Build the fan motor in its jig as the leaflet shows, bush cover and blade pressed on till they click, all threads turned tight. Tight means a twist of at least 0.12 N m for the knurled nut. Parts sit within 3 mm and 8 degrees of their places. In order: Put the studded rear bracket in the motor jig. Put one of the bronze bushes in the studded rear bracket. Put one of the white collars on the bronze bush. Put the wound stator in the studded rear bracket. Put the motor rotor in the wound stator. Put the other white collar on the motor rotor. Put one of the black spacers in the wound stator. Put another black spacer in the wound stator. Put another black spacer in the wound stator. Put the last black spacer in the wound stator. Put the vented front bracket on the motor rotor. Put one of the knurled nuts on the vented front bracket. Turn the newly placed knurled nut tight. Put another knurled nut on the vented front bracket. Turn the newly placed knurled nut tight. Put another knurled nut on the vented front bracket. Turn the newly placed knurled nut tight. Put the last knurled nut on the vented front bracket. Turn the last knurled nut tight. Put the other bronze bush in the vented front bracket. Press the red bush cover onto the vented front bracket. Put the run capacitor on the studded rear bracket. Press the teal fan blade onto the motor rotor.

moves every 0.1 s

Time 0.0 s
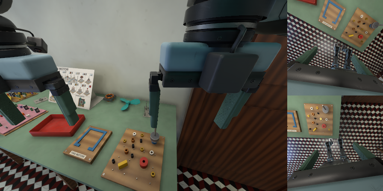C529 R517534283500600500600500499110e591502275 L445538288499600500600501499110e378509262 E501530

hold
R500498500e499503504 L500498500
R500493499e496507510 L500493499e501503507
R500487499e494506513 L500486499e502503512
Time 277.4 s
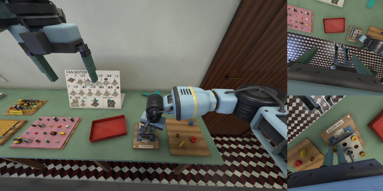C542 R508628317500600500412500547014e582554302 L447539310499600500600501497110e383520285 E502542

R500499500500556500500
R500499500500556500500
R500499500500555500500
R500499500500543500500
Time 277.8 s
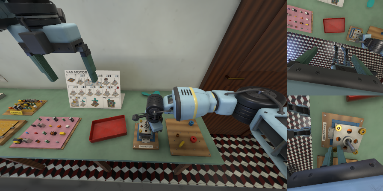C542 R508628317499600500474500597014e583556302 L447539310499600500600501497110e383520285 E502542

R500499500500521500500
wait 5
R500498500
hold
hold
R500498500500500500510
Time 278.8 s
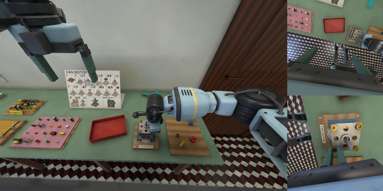C542 R508627317499600500484500599014e583557302 L447539310499600500600501497110e383520285 E502542

R500498500500500500509
hold
hold
R500501500500487499500e498495501
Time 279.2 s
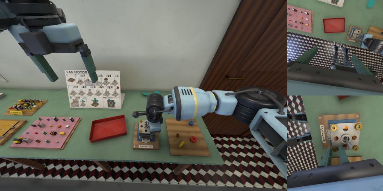C542 R508627317499600500484500599023e583556302 L447539310499600500600501497110e383520285 E502542

R500501500500465500500
R500500500500450500500
R500500499500445500500
R500499500499444500500
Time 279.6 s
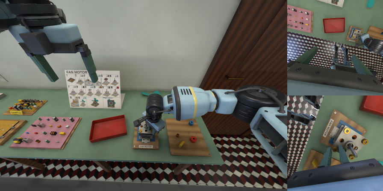C542 R508627317500600500427500568023e582555302 L447539310499600500600501497110e383520285 E502542

R500500500499444500500e498494501
R500500500500445500500
R500499500500445500500
R500500500500445500500
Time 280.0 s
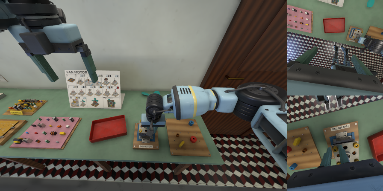C542 R508627317500600500400500490023e582553302 L447539310499600500600501497110e383520285 E502542

R500500500500445500500
R500500500499444500500
R500500500499444500500e498494501
R500500500499445500500
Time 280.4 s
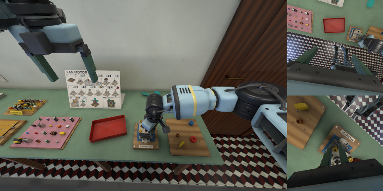C542 R508627317501600500441500419023e581551303 L447539310499600500600501497110e383520285 E502542

R500499500500445500500
R500500500500444500500
R500500500499444500500
R500500501499445500500
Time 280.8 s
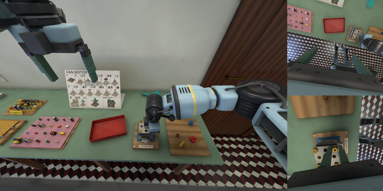C542 R508627317501600500522500402023e581550303 L447539310499600500600501497110e383520285 E502542

R500500501500445500500e499495500
R500500500500444500500
R499499499499444500500
R500500500499445500500
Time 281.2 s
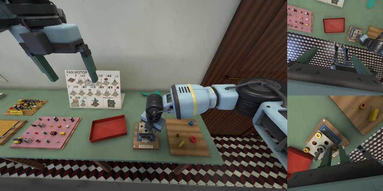C542 R508627317500600501588500452023e580549303 L447540310499600500600501497110e383520285 E502542

R500500500499445500500
R500500500499445500500e499496500
R500500500500444500500
R500500500500444500500
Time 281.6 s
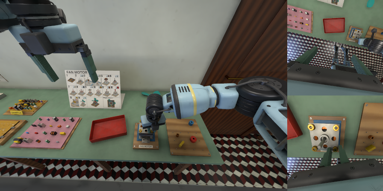C542 R508627318500600501594500533023e580548303 L447540310499600500600501497110e383520285 E502542

R500500500499445500500
R500500500499458500500
R500500500500479500500
hold
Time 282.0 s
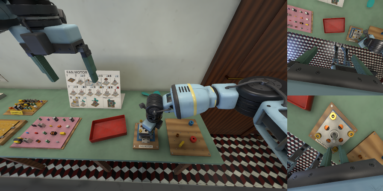C542 R508627317500600500559500581023e580548303 L447540310499600500600501497110e383520285 E502542

hold
hold
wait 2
R500501500
hold
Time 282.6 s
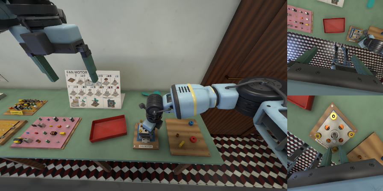C542 R508628317500600500559500581023e580548303 L447540310499600500600501497110e383520285 E502542

hold
hold
R500500500500500500487
hold
hold
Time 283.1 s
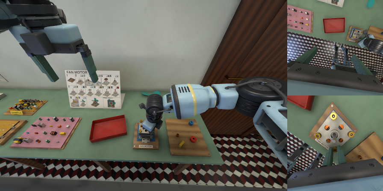C542 R508628317500600500559500581014e580548303 L447540310499600500600501497110e383520285 E502542

R500500500500500500494
R500500500500513500500
R500500500500535500500e499498501
R500500500500550500504
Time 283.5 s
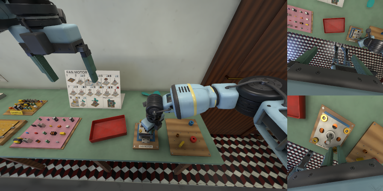C542 R508627317500600500583500556014e580548303 L447539310499600500600501497110e383519285 E502542

R500500500501555500500
R500500501501556500500
R500500501500555500500
R500500501501555500500e500500500
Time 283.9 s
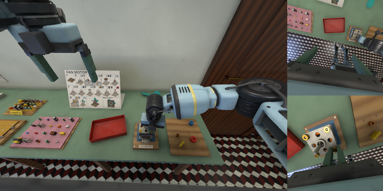C542 R508627317500600500597500476014e581549303 L447539310499600500600501497110e383519285 E502542

R500499501501556500500
R500499501501556500500
R500499501501556500500
R500499501501555500500e500500500
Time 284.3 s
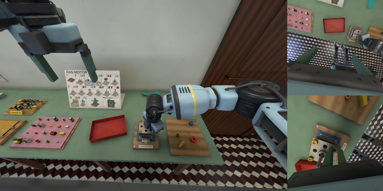C542 R508627317500600500546500411014e581550303 L447539310499600500600501497110e383520285 E502542

R500499501501555500500
R500499501501556500500
R500499501501556500500
R500499501501555500500e500500500
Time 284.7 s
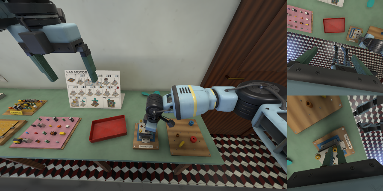C542 R508627317500600500464500407014e581551303 L447539310499600500600501497110e383519285 E502542

R500499501501555500500
R500499501501556500500
R500499501501556500500
R500499501501555499500e500501500
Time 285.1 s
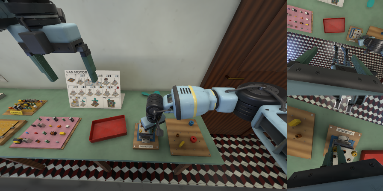C542 R508627317500600499406500465014e582552302 L447539310499600500600501497110e383520285 E502542

R500499501501556499500
R500499500501556500500
R500499500501555500500e501501499
R500499500501555500500
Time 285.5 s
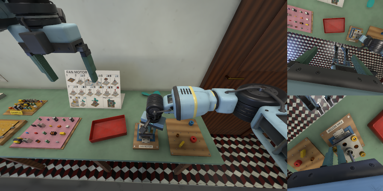C542 R508628317500600500412500547014e582554302 L447539310499600500600501497110e383520285 E502542

R500499500500556500500
R500499500500556500500
R500499500500556500500e500502500
R500499500500543500500
